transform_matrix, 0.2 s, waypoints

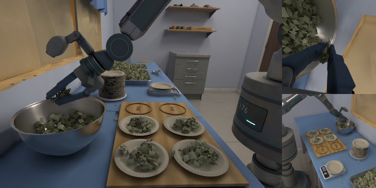R 853 73 169, 80 8 -59, 59 6 81, 11. Base. Camera 617 531 342, -6 -94 -33, -100 5 3
matrix: -0.097 0.590 0.801 0.853 0.995 0.056 0.079 0.073 0.002 0.805 -0.593 0.169; gripper: 0.011
base: 0.000 0.000 0.000

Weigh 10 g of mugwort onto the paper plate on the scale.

matrix: -0.095 0.590 0.802 0.855 0.996 0.059 0.074 0.082 -0.003 0.805 -0.593 0.172
